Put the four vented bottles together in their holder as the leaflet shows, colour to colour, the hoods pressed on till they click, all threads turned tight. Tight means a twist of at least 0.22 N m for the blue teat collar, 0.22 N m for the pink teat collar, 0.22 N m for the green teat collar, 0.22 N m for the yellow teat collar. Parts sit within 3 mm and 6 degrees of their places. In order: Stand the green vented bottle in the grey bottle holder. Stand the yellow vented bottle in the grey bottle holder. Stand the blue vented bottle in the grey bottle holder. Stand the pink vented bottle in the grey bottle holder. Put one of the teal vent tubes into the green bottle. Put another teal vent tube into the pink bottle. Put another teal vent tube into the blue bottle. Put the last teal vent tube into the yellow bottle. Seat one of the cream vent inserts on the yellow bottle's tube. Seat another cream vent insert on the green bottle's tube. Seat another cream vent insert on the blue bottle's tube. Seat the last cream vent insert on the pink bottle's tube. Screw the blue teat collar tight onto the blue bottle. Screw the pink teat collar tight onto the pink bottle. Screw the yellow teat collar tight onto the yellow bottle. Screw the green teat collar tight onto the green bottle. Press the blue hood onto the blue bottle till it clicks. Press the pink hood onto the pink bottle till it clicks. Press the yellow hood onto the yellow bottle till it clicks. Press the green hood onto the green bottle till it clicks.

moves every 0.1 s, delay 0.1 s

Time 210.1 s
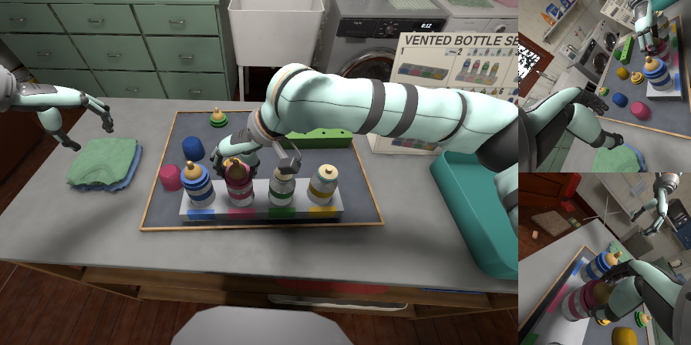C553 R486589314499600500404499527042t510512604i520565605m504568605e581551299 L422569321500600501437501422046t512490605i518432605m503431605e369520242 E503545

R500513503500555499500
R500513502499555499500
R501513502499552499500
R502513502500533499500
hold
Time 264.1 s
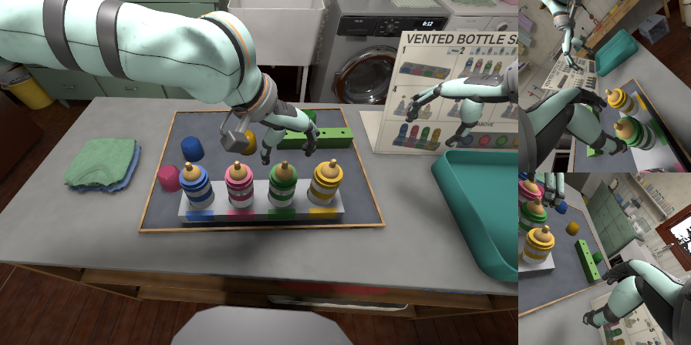C554 R574569323500600500448500585063t512502604i518577605m503577605e628534244 L509574312500600500405500468064t513499604i518422605m503422605e414517299 E503545

hold
L499499499
hold
L499501499
L499513499
L499524499
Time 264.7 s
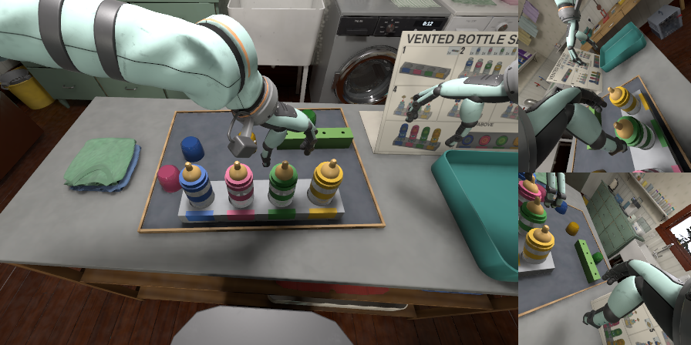C554 R573569323500600500448500585063t512502604i518577605m503577605e628534244 L509574312500600500408500462064t513499604i518422605m503422605e415515298 E503545

L499527499
L499525499
L499517499
L499508499
L499503498
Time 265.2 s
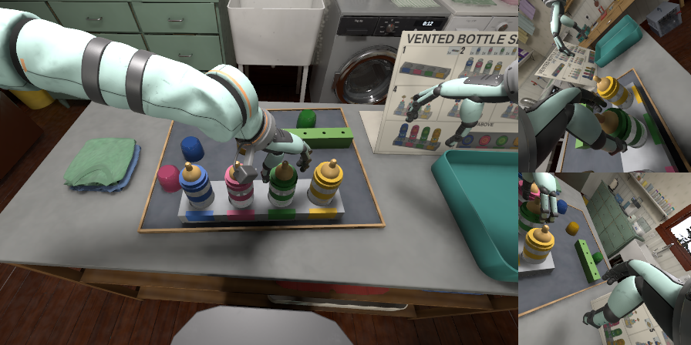C554 R573569323500600500448500585063t512502604i518577605m503577605e628534244 L509587312500600500408500462064t513499604i518422605m503422605e416522302 E503545

hold
hold
hold
Lt500494500i500507500m500506500
Lt500489500i500513500m500511500
L499498499t500488500i500513500m500512500
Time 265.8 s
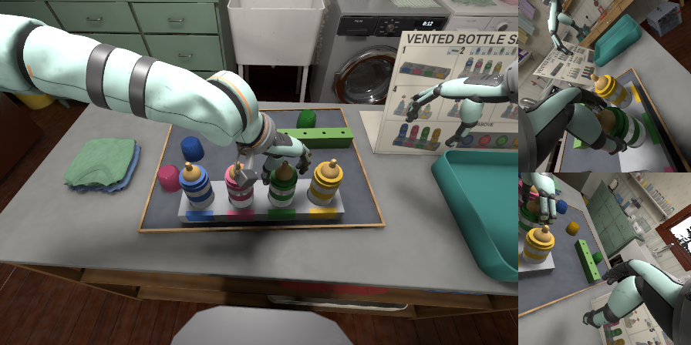C554 R574569323500600500448500585063t512502604i518577605m503577605e628534244 L509588312500600500408500462059t513497604i518426605m503425605e416523302 E503545

Lt500488500i500506500m500511500
Lt500497500i500501500m500499500
Lt500494500i500503500m501499500
Lt500493500i499504500
Lt500490499i499508499m500504499
Lt500489499i499509499
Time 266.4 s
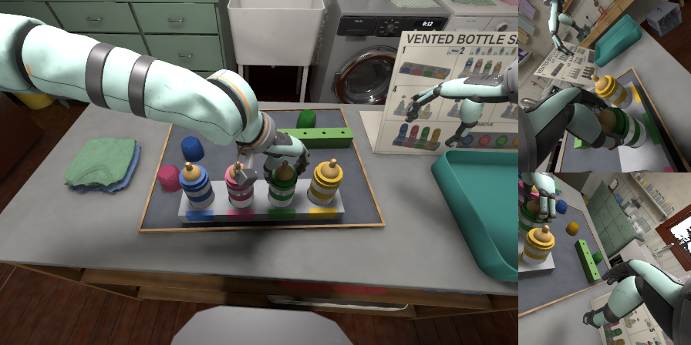C554 R574569323500600500448500585063t512502604i518577605m503577605e628534244 L509588312500600500408500462047t513491605i518432605m503431605e416523302 E503545

Lt501488498i500509499m500505499
Lt501487498i500510499m500505500
Lt501485498i500511499m501505500
Lt501484498i499512499m500506500
Lt501483497i499512498m500507499
Lt502481497i499513498
Lt502480497i500514498m501508499
hold
Lt502478496i499515497
L499499499t501477496
L499496500t502476495i499516497m500509498
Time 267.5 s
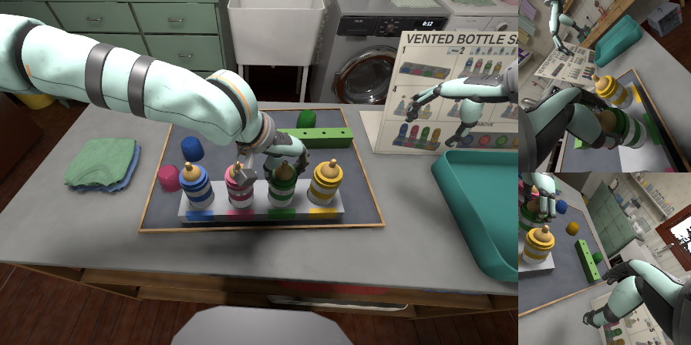C554 R573569323500600500448500585063t512502604i518577605m503577605e628534244 L509588312501600500408501462044t513490604i518434605m503433605e416523302 E503545

L499495500500497501500t502474495
L499496499500491501500i499517497m500510498
L499500499500491500500t502473494i499518496
L499505499500495500500t502472494e504499501
L499508498t502470493i499519496m501511498e504502502
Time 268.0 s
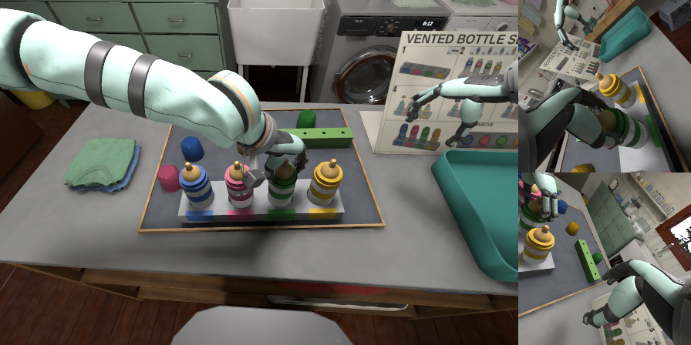C554 R573569323500600500448500585063t512502604i518577605m503577605e628534244 L509588313500600500412500453043t513490604i518434605m503433605e417522302 E503545

L501510498
L501512498499511501500t503468492i499520495m501511498
L500513499499530502500t503467491i499520495e496517504
L499513500499543502500t504465491i499521495m501511498e492536507
L499513501499550501500e498549510
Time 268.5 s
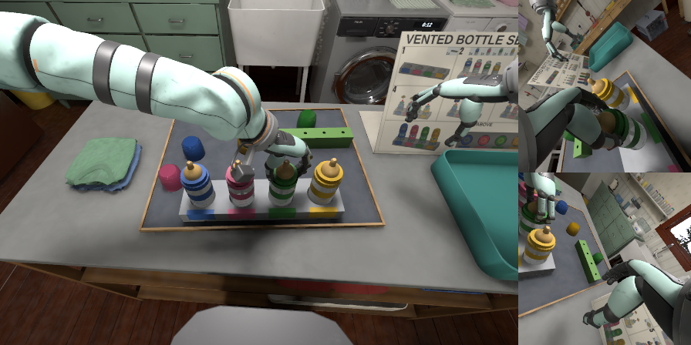C554 R574569324500600501448500585063t512502604i518577605m503577605e629534246 L510588313499600501402500480043t511491604i518436605m503434604e418523304 E503545

L498512500498554501500t504463490i499521495m501511498e510548511
L499512500498555501500t503461489e524540511
L500512500499549500500t503461488i499522494m501511498e529528509
L499512499500528501500t502460487i500523493
L499511498
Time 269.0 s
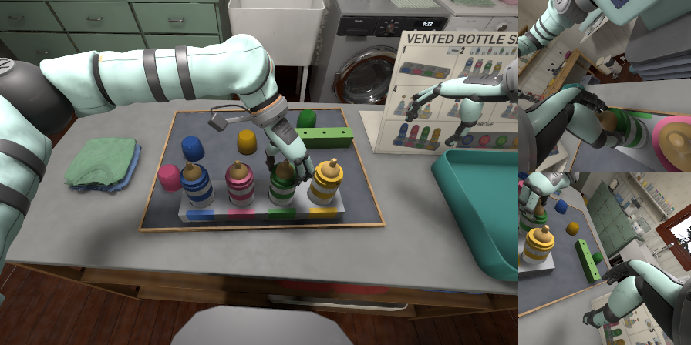C554 R574569324500600500448500585063t512502604i518577605m503577605e628534245 L510588313501600500424501565043t518491604i517436605m502436604e424542308 E503545

Lt498459486i500525493m502511497
L498511498500502501500t498458486
Lt498457485i500526492m502512497
Lt498456484
L499510499t498470493i500518496m502508498
L499504499t499493500i500504500m500502500
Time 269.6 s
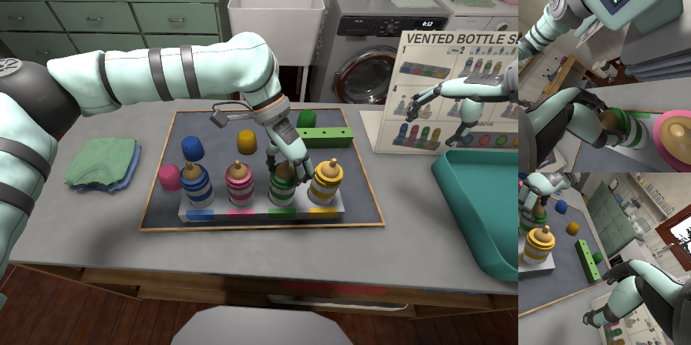C554 R574569323500600500448500585063t512502604i518577605m503577605e629534245 L510588312501600500426501567042t520491604i517436605m502436604e425542308 E503545

L499500499t500501500i499499500m500499500
L499500499t500502500i500499500m500498500
Li500498500m500497500
Lt499501500i500498500m500497500
L498499498t497505499i500492500m500493500
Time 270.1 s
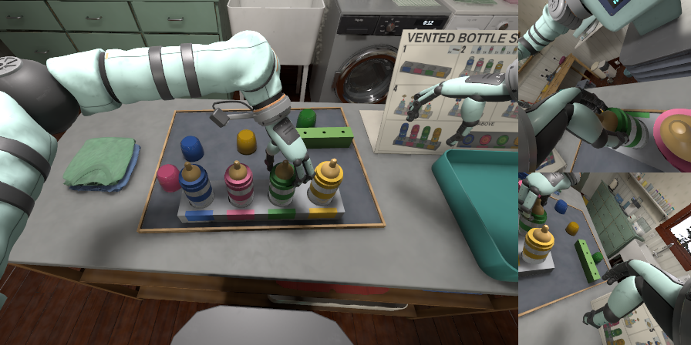C554 R573569323500600500448500585063t512502604i518577605m503577605e628533244 L510588312500600500426500568047t520494604i517434605m502434604e425541307 E503545

L497498499t494508500i501487500m501490501
L496498500t493507500i501490500m501492501
Lt495502500i501496500
Lt498499500m501499500
L499499499t499497500m501499500
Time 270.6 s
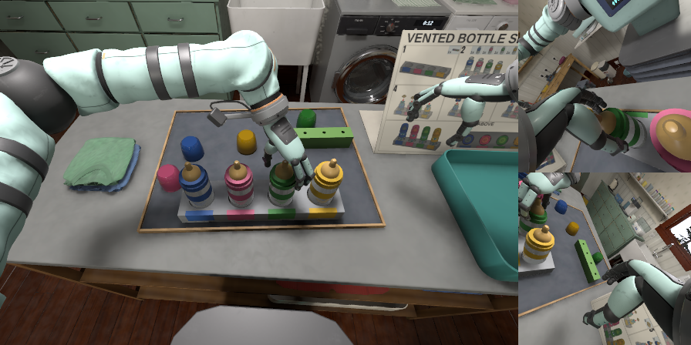C554 R573569323500600500448500585063t512502604i518577605m503577605e628533244 L509588312500600500427500568064t513500604i518423605m503424605e424541307 E503545

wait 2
Lt500495500i500505500m500504500
Lt500490500i500511500m500510500
Lt500487500i500513500m500512500
Lt500488500i500508500m500511500
Lt500496500i500501500m500499500
Lt500492500i500503500m500499500
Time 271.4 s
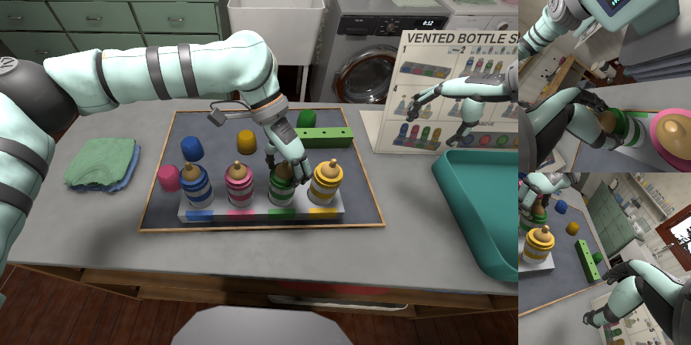C554 R573569323500600500448500585063t512502604i518577605m503577605e628534244 L509588312500600500427500568046t513491604i518433605m503432606e425541307 E503545

Lt500490499i500504500m500500499
Lt500488499i500508499m500504499
Lt500488499i500509499m500505499
Lt500487498i500510499
Lt500485498i499510499m500506499
Lt501484498i499511499
Lt501483497
Lt501482497i500512498m501506499
Lt501481497
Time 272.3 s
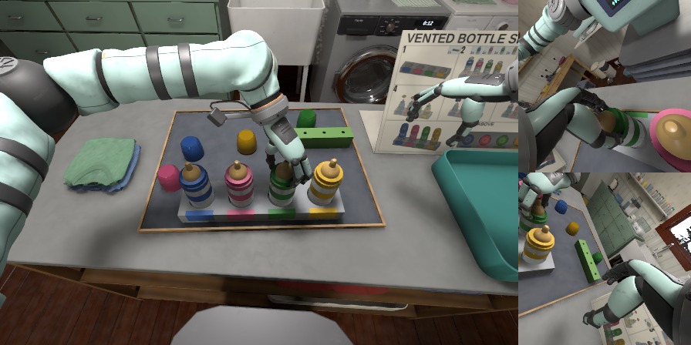C554 R573569323500600500448500585063t512502604i518577605m503577605e628534244 L509588312500600500427500568044t513489605i518433605m503432605e425541307 E503545

Lt501480497i499513498m501507499
Lt501479496i499514498
Lt501477496m500508499
L499499499
L499497499t502475495i499516497
L499495500500493500500
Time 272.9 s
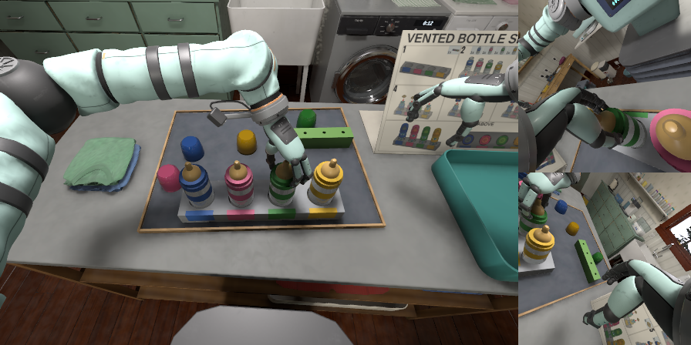C554 R573569323500600500448500585063t512502604i518577605m503577605e628534244 L509588312500600500427500568044t513489605i518434605m503432605e425541307 E503545

L499496500500473500500t502474494i499517497m501510498
L499498499501455500500t502472493i499518496
L498498498501449500500
L499497498501449499500t502471492i499519495m500511497e490458489
L500497499500450499500t503470492i499520495
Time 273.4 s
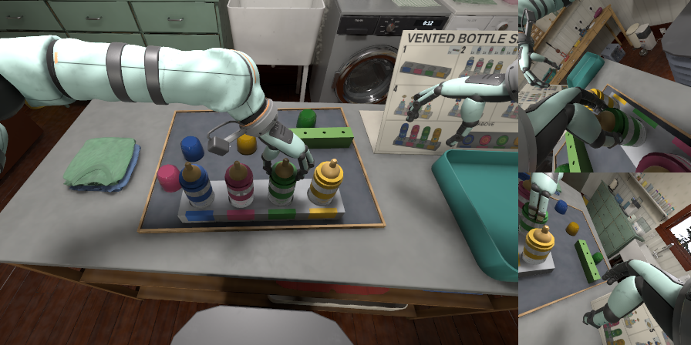C554 R573569323500600500448500585063t512502604i518577605m503577605e629533244 L509587312499600500400498507043t513488605i518434605m503432606e416533304 E503545

L500498499500451500500
L500498499500450500500t503468491i500521495m501512497
L500498499501449499500t503467490i500522495
L499498500501448499500t503466490
L499498500502451500500t504465489i499523494m501513497
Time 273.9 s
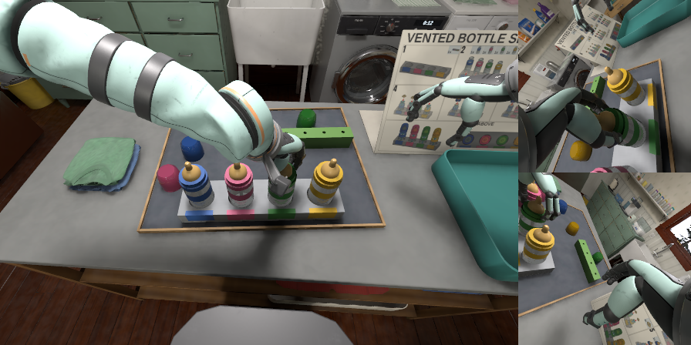C554 R573569323500600500448500585063t512502604i518577605m503577605e628534244 L509587312500600499437499422043t513488605i519434605m503432605e423515301 E503545

L499502499502470501500
L500506499501490501500t504463487i498524493m500514496
L500508499
L500511499500503500500t505461486i498525493m500515496
L500512499499522501500
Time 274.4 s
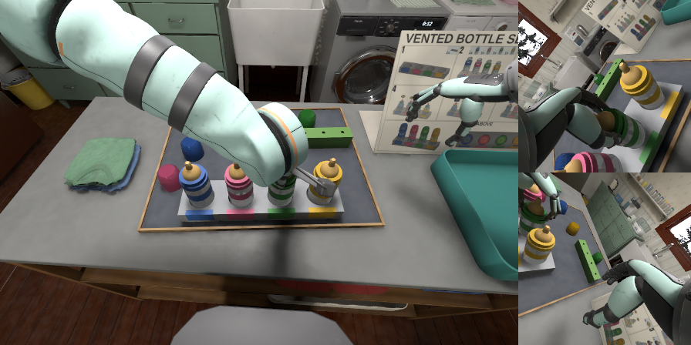C554 R573569324500600501448500585063t512502604i518577605m503577605e628534245 L510588313500600501469501405043t512488604i518435605m503432605e436509301 E503545

L499512499498542501500t505459485i499526493
L498512499498551501500e459528505
L498513498498553501500t503458484i501527492e472517500
L498513498498550501500e482516502
L499513499499546501500e485534507
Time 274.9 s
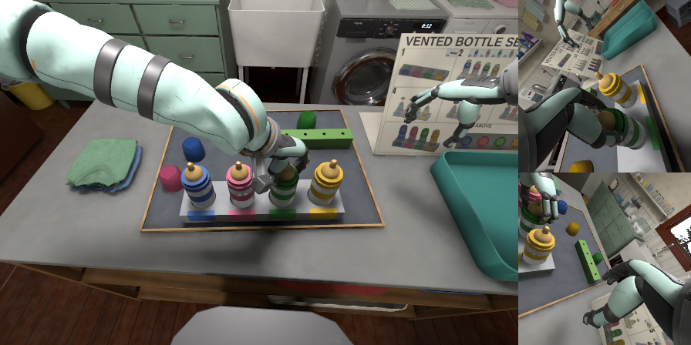C553 R574570324500600501448500585063t512502604i518577605m503577605e629535246 L510589313500600501410500457042t516488604i516434604m502432604e422518303 E503545

L499513500499546501500e488556512
L498513500499550501500e500559513
L499513499499554501500
L500513499499554501500
L500512499499540501500
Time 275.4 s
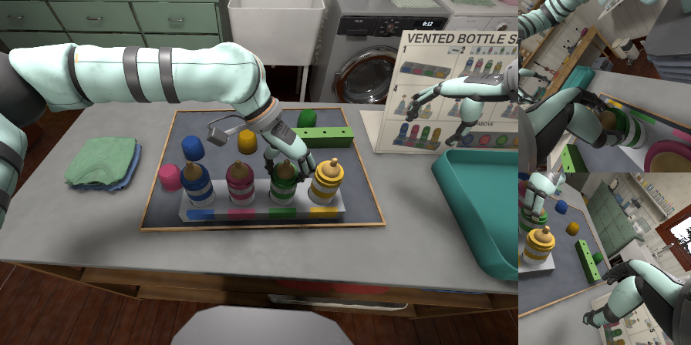C554 R574569324500600500448500585063t512502604i518577605m503577605e629534245 L510588313501600501411500546042t519489604i517435604m503434604e419537306 E503545

L500512499499519501500
hold
hold
hold
L499511499t498458485i500525493
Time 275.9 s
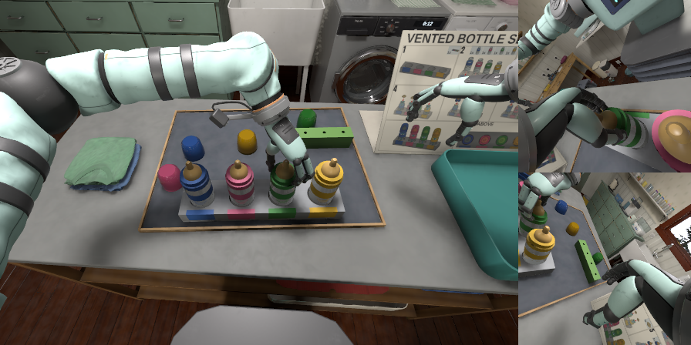C554 R574569323500600500448500585063t512502604i518577605m503577605e629534245 L510588313501600500426501567042t521489604i517436604m503434604e425542308 E503545

L499505499t498479496i500512498m501506499
L498500500t500501500i500500501m500500501
L498499500i500499500m500499500
L498499499t500502500i500499500m500498500
Lt500502500i500499500m500497500
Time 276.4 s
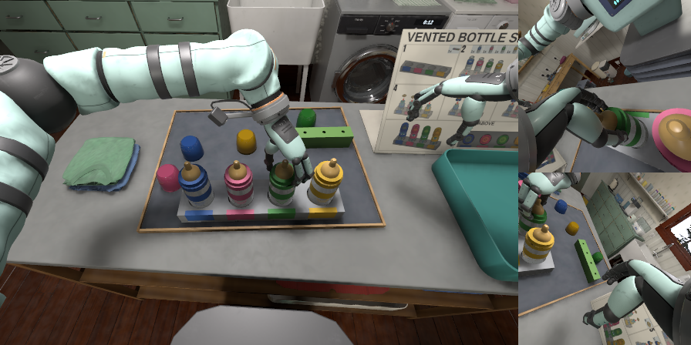C554 R573569323500600500448500585063t512502604i518577605m503577605e628533244 L509588312500600499426500567046t521492604i517433605m503434605e425541307 E503545

L498498499t500503500i500498500m500496500
L499494499500498500500t497509499i500491500m500491500
L499489499500495500500t495511500i500485500m500486500
L498482499501491500500t494510500i500486500m500487500
L495475501501488500500t495505500i500493500m501493500
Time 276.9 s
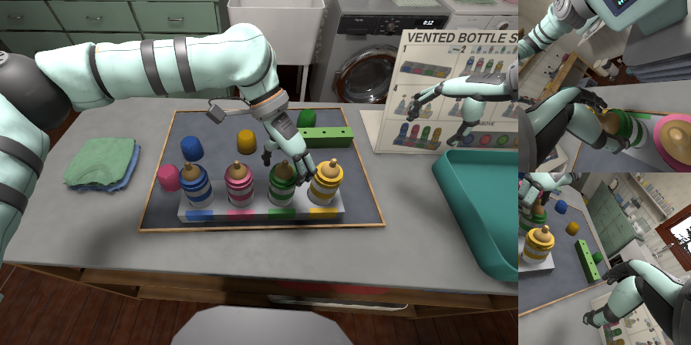C554 R573569323500600500448500585063t512502604i518577605m503577605e628533244 L509585312500600500423500563067t518501604i518422605m503422605e424540307 E503545

L487470506500487500500e484479493
L479470512500487500500t498500500e480480491
L470478519499487500500e476488490
L463488524499487500500e473495489
L460498526500487500500e471501488
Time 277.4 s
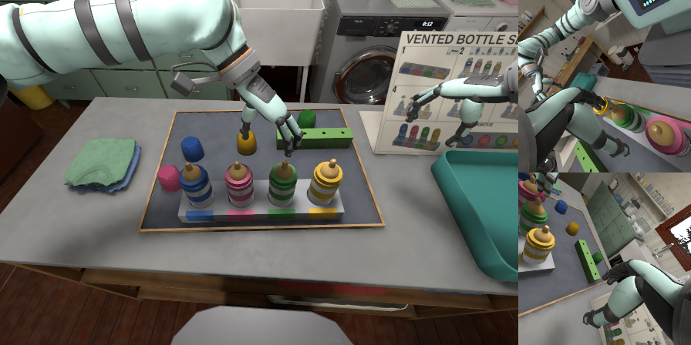C554 R573569323500600500448500585063t512502604i518577605m503577605e628534244 L498572320500600500409500542074t513504604i518418605m504417605e413530303 E503545

L460505526500487500500e473505488
L460510526500487500500e477506489
L461513525501487500500
L462517524501487500500
L463519524500487501500
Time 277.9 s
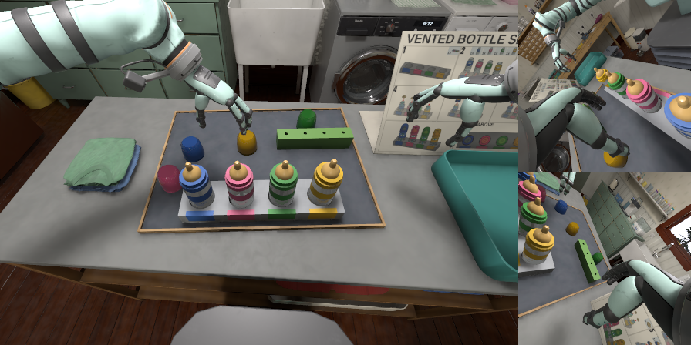C554 R574569323500600500448500585063t512502604i518577605m503577605e628534244 L477577334501600500402501517074t513504604i518418605m504417605e399532296 E503545

L464521524500487501500
L465523523500487500500
L466526521501486500500
L469527520501486500500
L475526516500487500500e496509498
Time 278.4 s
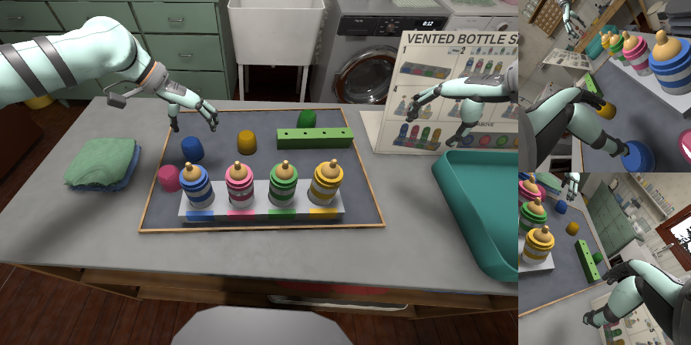C554 R574569323500600500448500585063t512502604i518577605m503577605e629534244 L457590348500600500400500491074t513504604i518418605m504417605e390539291 E503545

L482524511501488501500e497507498
L490518506501489501500
L496511502501492500500
L498506499500495500500
hold
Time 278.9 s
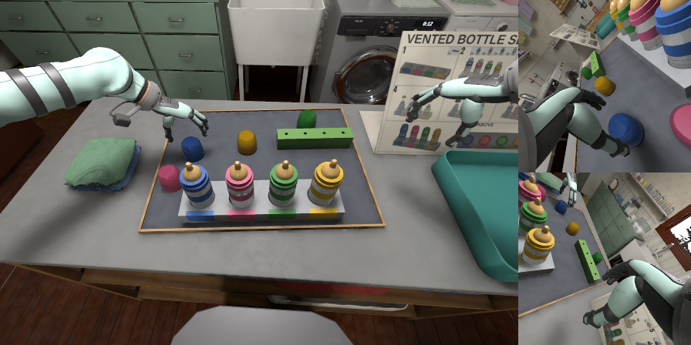C554 R574569323500600500448500585063t512502604i518577605m503577605e629534244 L450601353500600500404500472074t513504604i518418605m504417605e388543289 E503545

hold
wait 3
L501498499
hold
hold
hold
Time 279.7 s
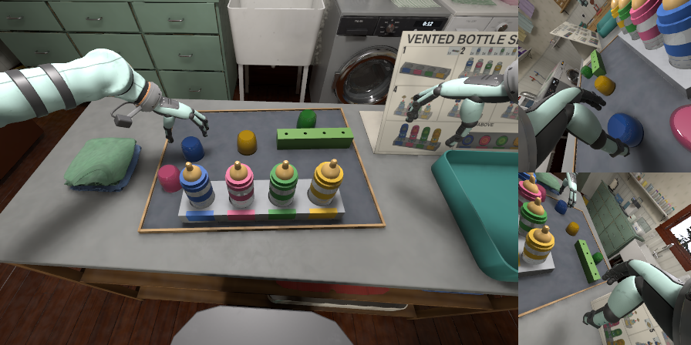C554 R574569323500600500448500585063t512502604i518577605m503577605e629534244 L450601353500600500404500472074t513504604i518418605m504417605e388543289 E503545

L499511499
L499523499
L500525499
L500522499501500500500
L499515499
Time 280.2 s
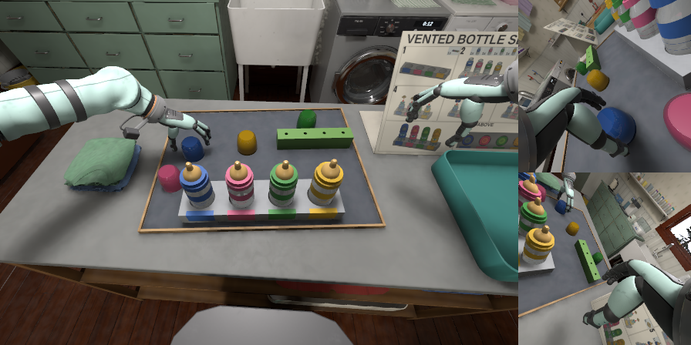C554 R574569323500600500448500585063t512502604i518577605m503577605e629534244 L450611353500600500404500472074t513504604i518418605m504417605e388547289 E503545

L500508498
hold
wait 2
Lt499493500i500507500m500506500
Lt499488500i500513500m500512500
Lt499487500i500513500m500513500
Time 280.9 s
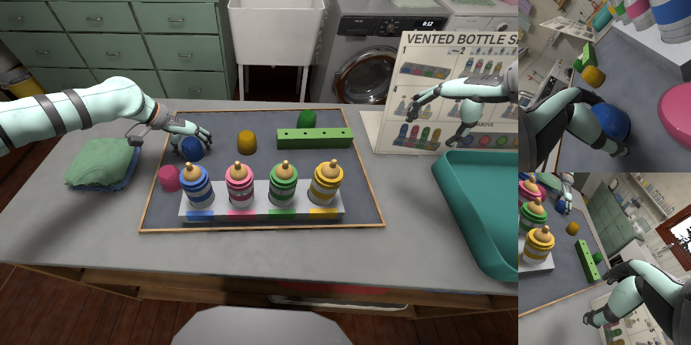C554 R574569323500600500448500585063t512502604i518577605m503577605e629534244 L450615353500600500404500471072t513503604i518419605m504418605e389550290 E503545

Lt500488500i500512500m500512500
Lt501500500i500501500m500505500
Lt500495500i500503500m499500500
Lt500487500i500506500m500501500
Lt500480498i500510499m500503499
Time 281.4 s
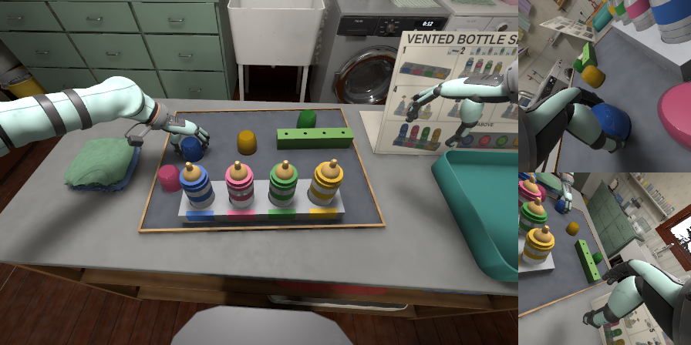C554 R574569323500600500448500585063t512502604i518577605m503577605e629534244 L450614353500600500404500472053t513495604i518430605m504430605e389550290 E503545

L500497499i500511499m500505499
L500494499i500512499m500506499
L500487499m500507499
L500479499i499512499
L500471498e499483499
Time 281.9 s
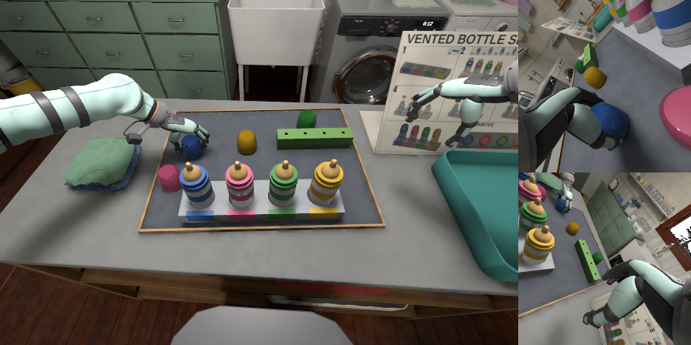C554 R574569323500600500448500585063t512502604i518577605m503577605e629534244 L450612352500600500404500472049t512491604i518430605m503429605e388549289 E503545

L500462497
L502456492
L505455483
L508456475
L510459468
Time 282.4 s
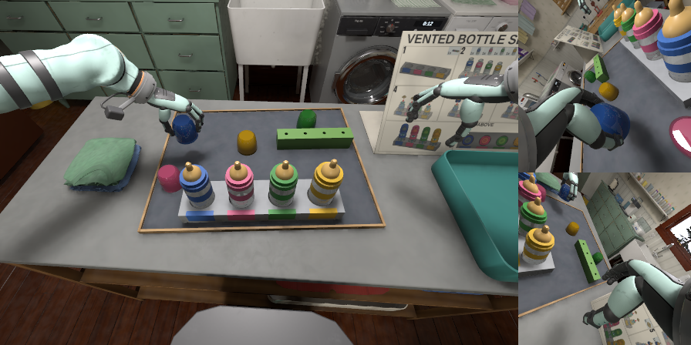C554 R574569323500600500448500585063t512502604i518577605m503577605e629534244 L451592349500600501404500471048t512491604i517431605m503430605e385537286 E503545

L511463463
L513466460
L514470458e494482485
L514474456e494483484
L514481458e495486486
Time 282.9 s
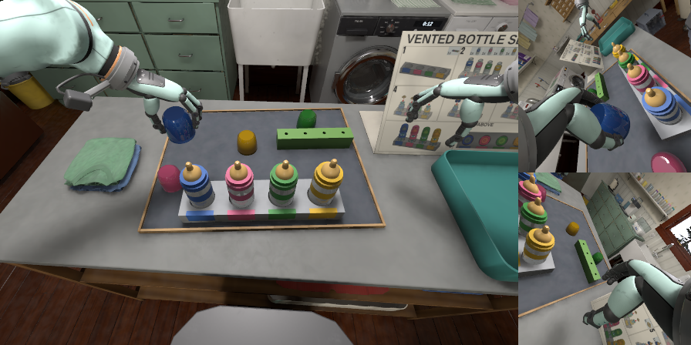C554 R574569323500600500448500585063t512502604i518577605m503577605e629534244 L458572329499600501404500471048t512491604i517431605m503430605e380526276 E503545

L512490462
L509499472
L505506484
L502507493
L501503497499501499500
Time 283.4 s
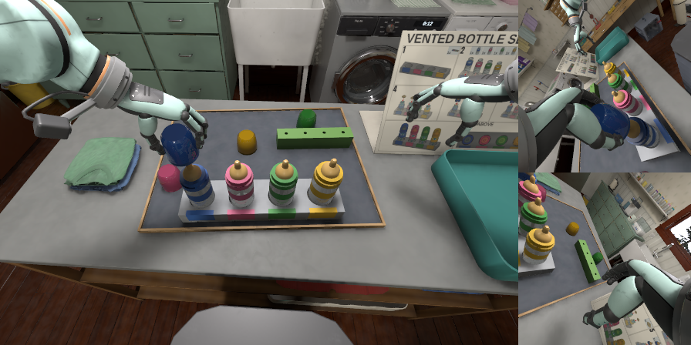C554 R574569323500600500448500585063t512502604i518577605m503577605e629534245 L464569312500600501404500471048t512491604i517431605m503430605e378522271 E503545

hold
hold
L498506498501500496500
L497514497501500492500
L495517497502500489500
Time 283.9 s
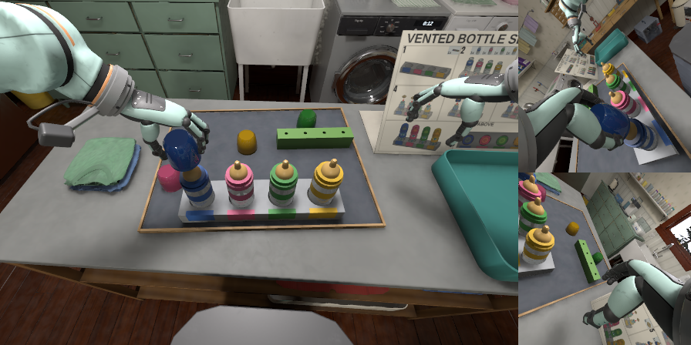C554 R574569323500600500448500585063t512502604i518577605m503577605e628534244 L464571312503600501404503472048t512491604i517431605m503430605e377523270 E503545

L494517498503500488500
L495514498503500490500
L497511498502500492500
L499507498
L500504499501499499500
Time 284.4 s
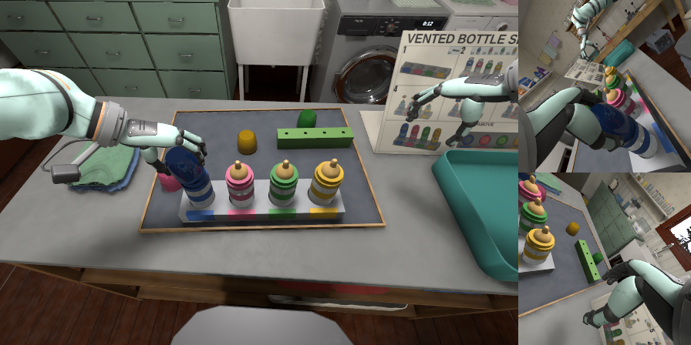C554 R574569323500600500448500585063t512502604i518577605m503577605e629534244 L463580311522597505406522473050t512493604i517431605m503430605e372529264 E503545

L502502500
L504501500
L504501500499501502500
L502501500499501505500
L502501500498500509500
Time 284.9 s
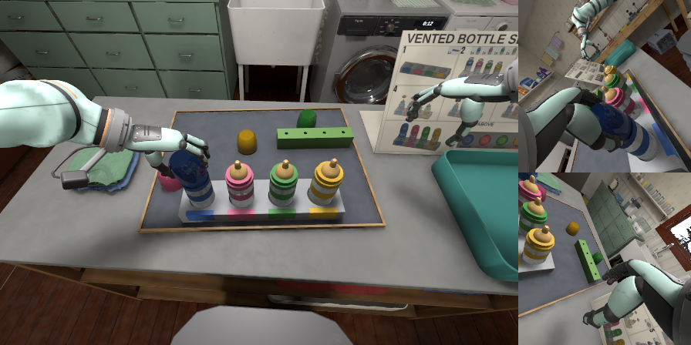C554 R574569323500600500448500585063t512502604i518577605m503577605e629534244 L464582311522598505406522473051t512493604i517430605m503430605e372530265 E503545

L503502499497499511500
L503503499497500510500
L501504500498500508500
L500502499499500505500
hold
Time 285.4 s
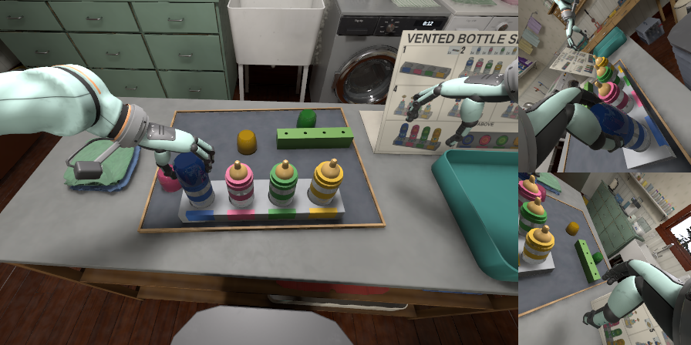C554 R574569323500600500448500585063t512502604i518577605m503577605e628534244 L464584312504600500404504472051t512493604i517430605m503430605e376528272 E503545

hold
hold
L499503499t502470495i499518497m501509499
L499506499t504457487i499528493m501514497
L499507499t504456486i499529493m501515497
L499509499t504455485i500529492m501516496
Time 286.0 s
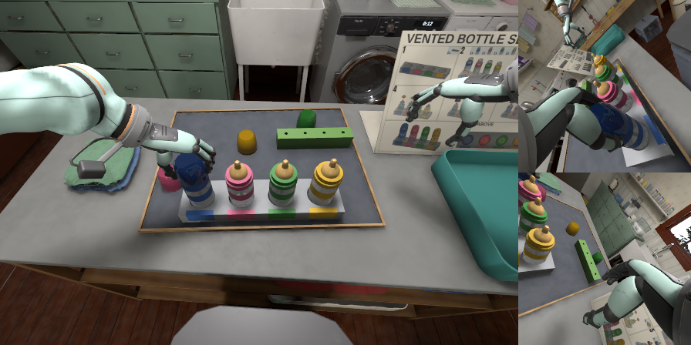C554 R574569323500600500448500585063t512502604i518577605m503577605e628534245 L464585312503600500404503472050t512493604i517431605m503430605e377528273 E503545

L499510500
L499510500t505456485
hold
hold
L499505499
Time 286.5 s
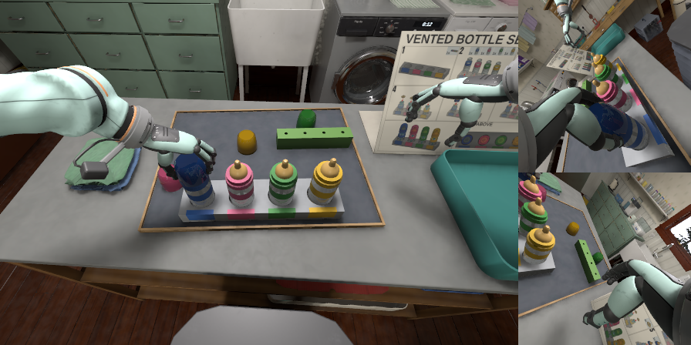C554 R574569324500600500448500585063t512502604i518577605m503577605e628534246 L464586312503600500404503471049t512493604i518432605m504430604e377529274 E503545

L498500499
L499496499
L499493499
L499493498
hold
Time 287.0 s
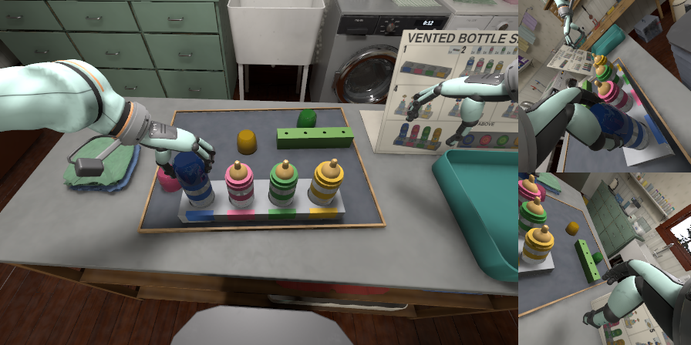C554 R574569323500600500448500585063t512502604i518577605m503577605e629534244 L464584311503600500404502472049t512493604i519432605m504430604e377528272 E503545

hold
hold
hold
L500502500t503465492i498522496m500511498
L500505499t501487499i499507499m500504499
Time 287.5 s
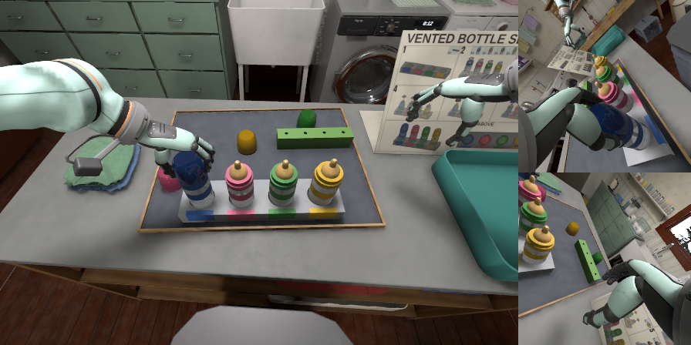C554 R574569323500600500448500585063t512502604i518577605m503577605e629534244 L464584311503600500404503472049t512493604i519432605m504430604e377528272 E503545

Lt500501500i500499500m500499500
Lt500501500m500499500
Lt500502500i501499500m500499500
Lt500501500i500498500m500498500
L499495499500498500500t500505499i500495500m500494500
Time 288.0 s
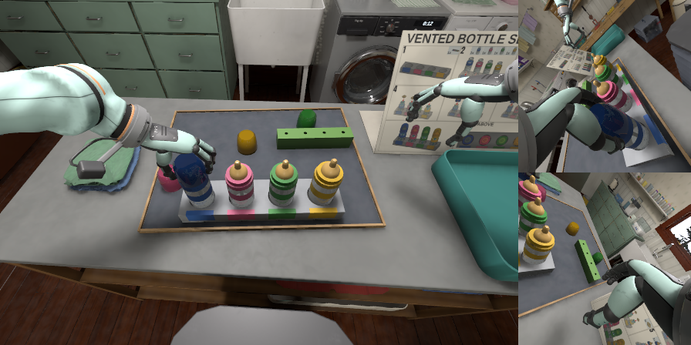C554 R574569323500600500448500585063t512502604i518577605m503577605e629534244 L464585312503600500404503472055t512496604i519429605m504428605e377528273 E503545

L499489499500496500500t501509499i499490500m500489500
L499480499500493501500t501509500i499489500m500488500
L497472501500491501500t501505500i499493500m500492500e500485493
L490467506500491500500t501501501m500498500
L482467512500491500500m500502500
